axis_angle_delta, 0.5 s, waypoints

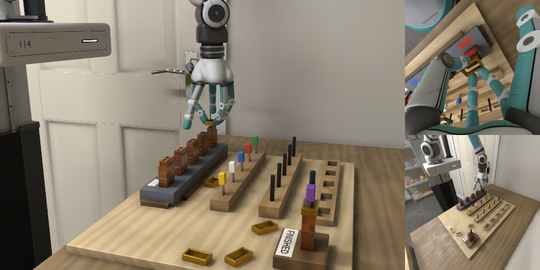R 397 301 117, 0 0 -100, 99 13 0, 20, tips 0 -19 147, 93 -30 143, 11 14 147, -10 14 147, -93 -30 143. Base. Camera 853 -639 343, -44 86 -25, 89 46 -1

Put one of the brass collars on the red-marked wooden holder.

position: 0.1 0.1 -0.5; rotation: 0.16 0.96 -0.25 2.2; gripper: 0.5; thumb: 0.0 0.6 -0.3; index: 0.1 0.0 0.0; middle: -0.1 -0.6 -0.2; ring: 0.1 -0.5 -0.2; little: 0.0 0.0 0.0
